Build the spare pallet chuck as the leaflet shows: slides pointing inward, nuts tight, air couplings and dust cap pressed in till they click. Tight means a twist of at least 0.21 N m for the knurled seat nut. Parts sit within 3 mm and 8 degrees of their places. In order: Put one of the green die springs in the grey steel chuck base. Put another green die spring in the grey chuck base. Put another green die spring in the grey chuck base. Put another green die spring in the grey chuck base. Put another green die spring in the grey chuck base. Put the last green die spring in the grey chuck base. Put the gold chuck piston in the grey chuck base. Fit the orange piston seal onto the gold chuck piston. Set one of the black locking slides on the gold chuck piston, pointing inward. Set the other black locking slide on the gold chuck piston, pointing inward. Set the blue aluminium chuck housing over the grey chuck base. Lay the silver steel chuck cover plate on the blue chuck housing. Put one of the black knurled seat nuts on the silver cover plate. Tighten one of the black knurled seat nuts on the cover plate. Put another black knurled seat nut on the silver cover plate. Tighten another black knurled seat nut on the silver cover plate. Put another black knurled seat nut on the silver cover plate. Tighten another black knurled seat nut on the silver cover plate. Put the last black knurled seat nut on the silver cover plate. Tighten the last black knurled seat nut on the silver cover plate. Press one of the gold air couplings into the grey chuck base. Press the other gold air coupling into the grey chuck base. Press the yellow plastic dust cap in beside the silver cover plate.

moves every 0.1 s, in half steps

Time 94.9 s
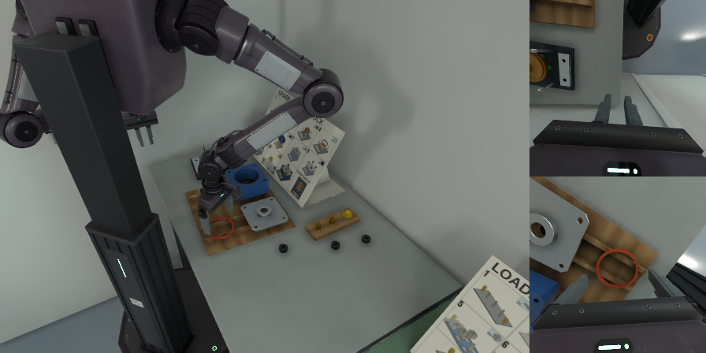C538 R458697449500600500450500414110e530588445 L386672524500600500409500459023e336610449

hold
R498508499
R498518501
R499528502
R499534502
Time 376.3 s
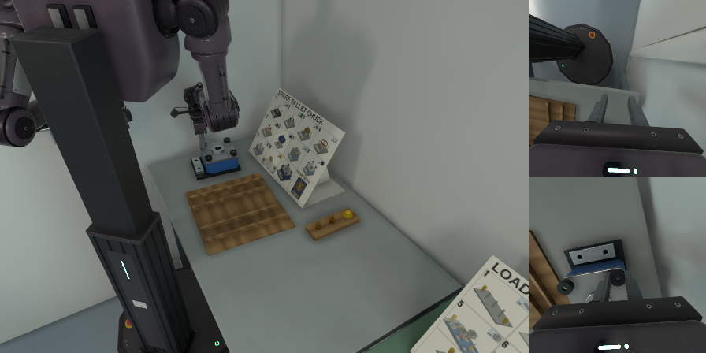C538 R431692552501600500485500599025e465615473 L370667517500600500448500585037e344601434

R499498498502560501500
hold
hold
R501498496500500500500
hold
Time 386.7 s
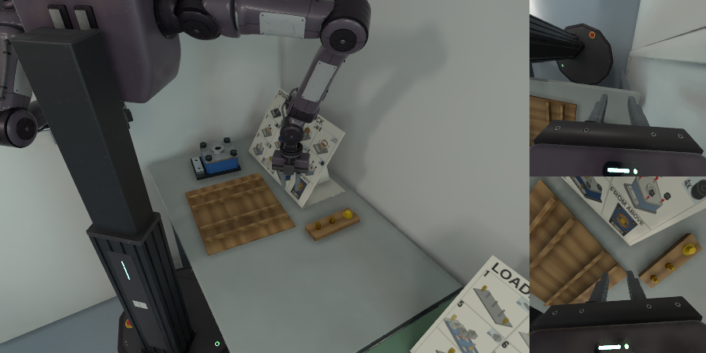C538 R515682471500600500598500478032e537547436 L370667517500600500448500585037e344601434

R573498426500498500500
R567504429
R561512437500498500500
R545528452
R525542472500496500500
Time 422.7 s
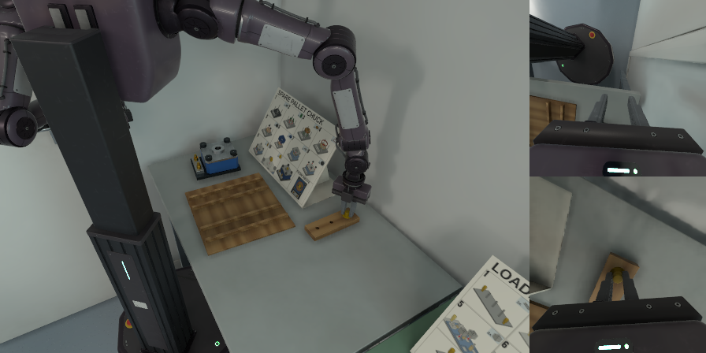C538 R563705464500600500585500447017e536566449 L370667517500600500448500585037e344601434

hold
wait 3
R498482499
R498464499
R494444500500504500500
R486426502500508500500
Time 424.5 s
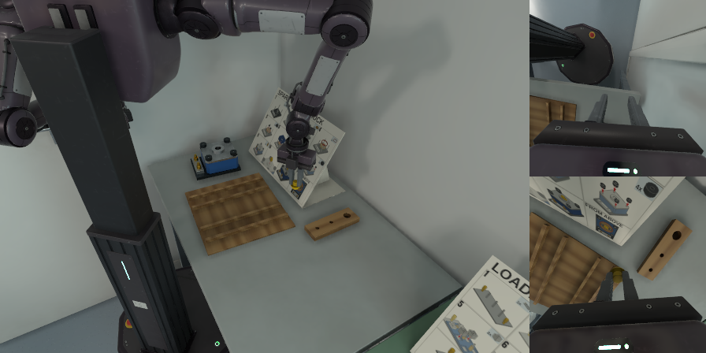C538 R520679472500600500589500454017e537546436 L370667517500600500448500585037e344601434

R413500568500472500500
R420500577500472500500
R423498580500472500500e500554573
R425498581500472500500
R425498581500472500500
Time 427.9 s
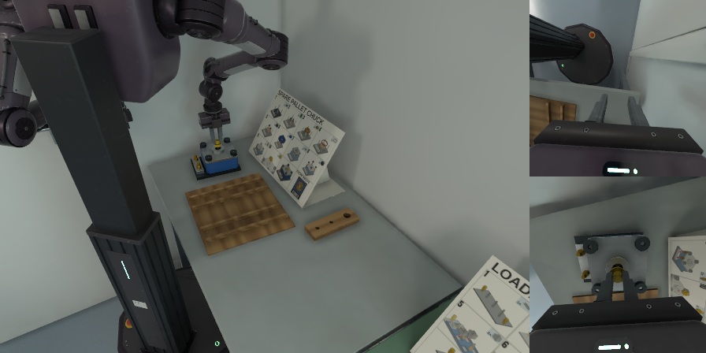C538 R447684544500600500593500538017e502582505 L370667517500600500448500585037e344601433

R498506501
R498514501
R498518501
R499520498
R499516496
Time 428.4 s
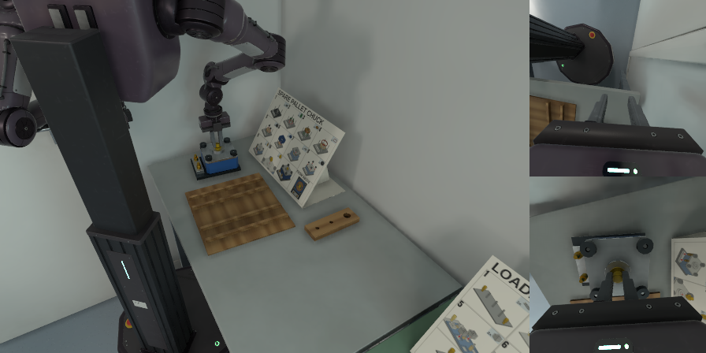C538 R447688545500600500593500537017e500584505 L370667517500600500448500585037e344601434

R499512498
hold
hold
hold
R499506498
R499510498
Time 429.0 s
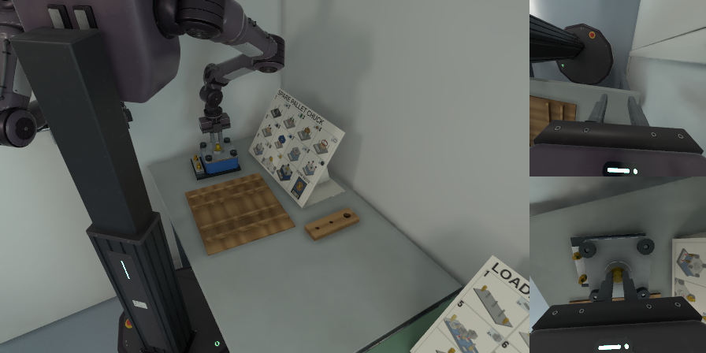C538 R447689545500600500593500538017e499584505 L370667517500600500448500585037e344601434

R499514498
R499514496
R499516496
hold
hold
R499510496
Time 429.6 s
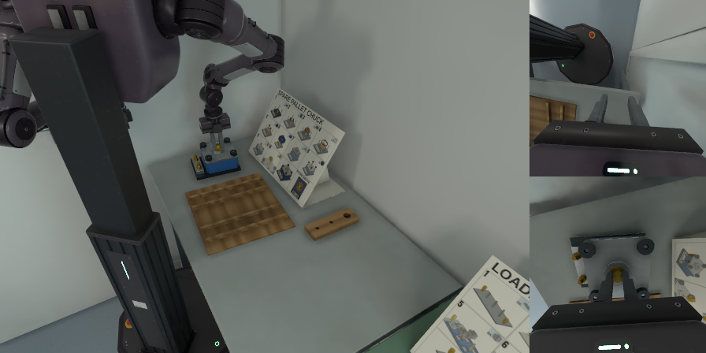C538 R447689545500600500593499537017e499584505 L370667517500600500448500585037e344601434

R499504496
R499500496
R499494496
hold
hold
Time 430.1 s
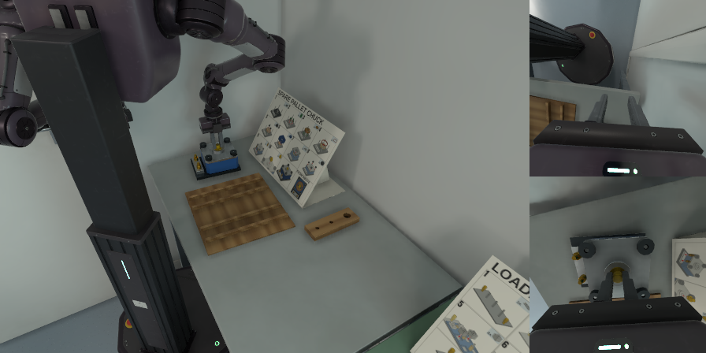C538 R447689545500600500593500537017e500584505 L370667517500600500448500585037e344601433

R499494498501498502510
hold
R499494498500500500500
hold
hold
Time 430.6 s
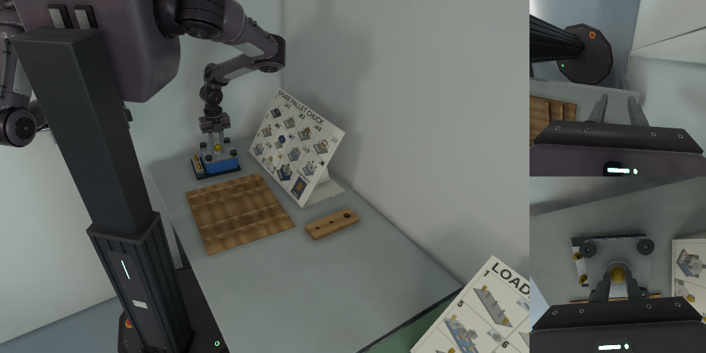C538 R447688545500600500593500538027e500584505 L370667517500600500448500585037e344601433

hold
hold
R499500498
hold
hold
R499488498500500500534
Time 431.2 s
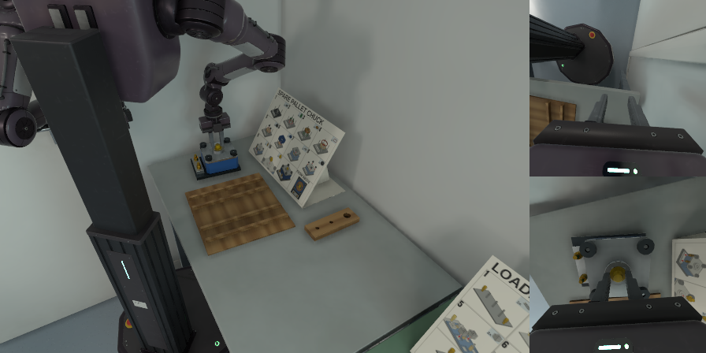C538 R447688545500600500593500538027e500584505 L370667517500600500448500585037e344601434

R501476498
R501478498500494500500
R499488498500486500500
R499490498500478500500
R499486498500472500500
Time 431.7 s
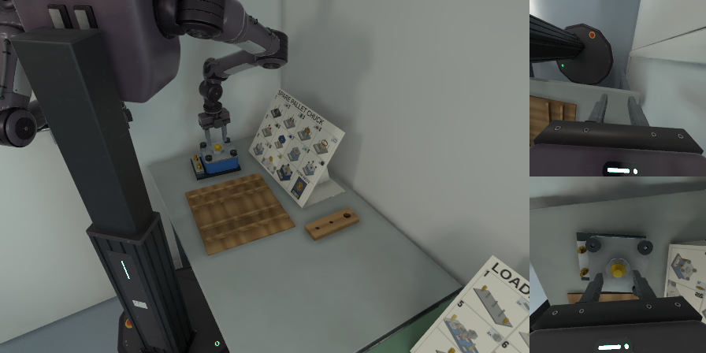C538 R447684545500600500588500547054e501582505 L370667517500600500448500585037e344601433

R499484498500468500500
R499484498500466500500
R499482498500466500500
R499482498500466500500e503476512
R502478499500464500500
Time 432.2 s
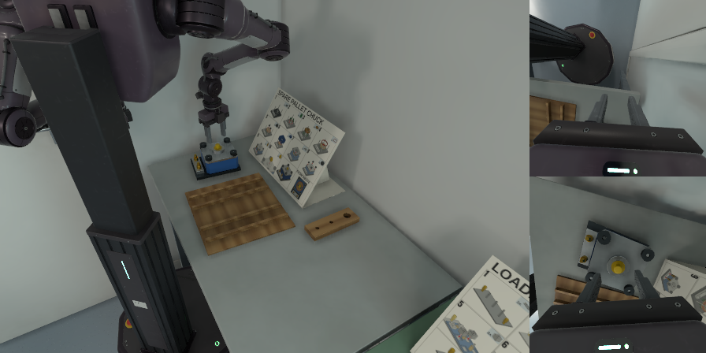C538 R447679545500600500566500575061e503577508 L370667517500600500448500585037e344601434

R499472498500464500500
R499466496500466500500
R499458498500468500500
R501454498500472500500
R499456498500478500500
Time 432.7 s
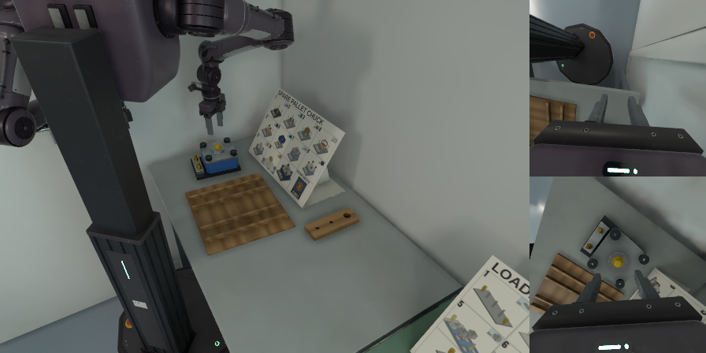C538 R447668545500600501540500592061e505570510 L370667517500600500448500585037e343601434

R499462498500484500500
R499472498500490500500
R499484498
R499494498500498500500
hold
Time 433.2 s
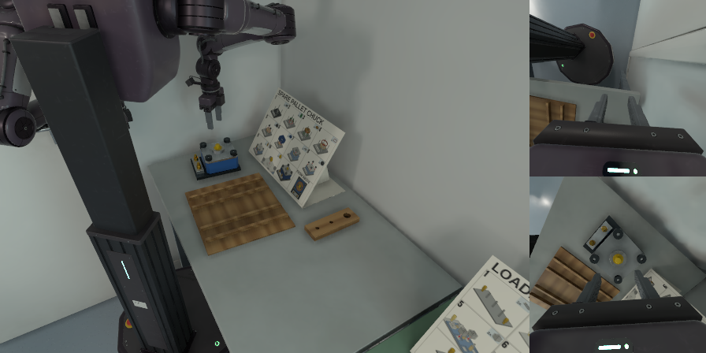C538 R447663545500600500534500594061e507566510 L370667517500600500448500585037e343601434

hold
hold
hold
hold
hold
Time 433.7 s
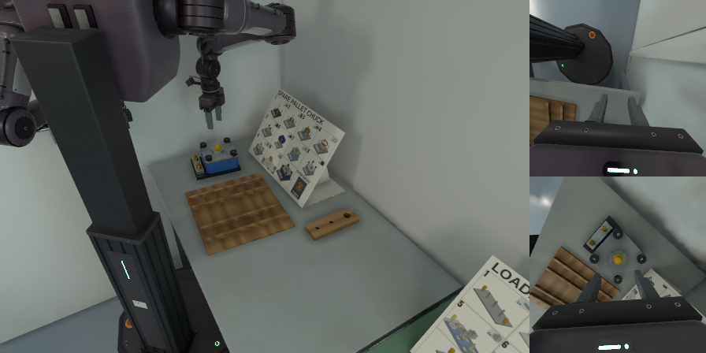C538 R447663545500600500534500594061e507566510 L370667517500600500448500585037e343601434

hold
hold
hold
hold
hold
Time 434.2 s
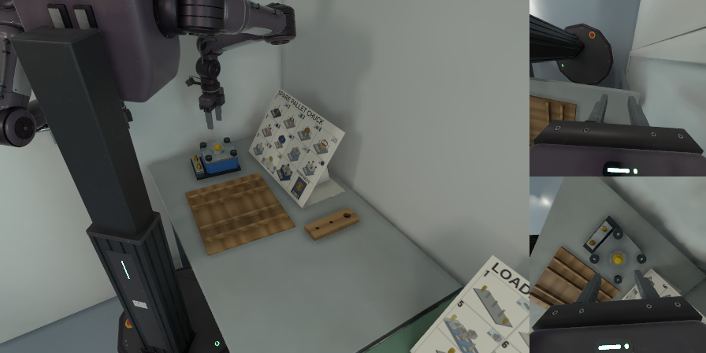C538 R447663545500600500534500594061e507566510 L370667517500600500448500585037e343601434

done
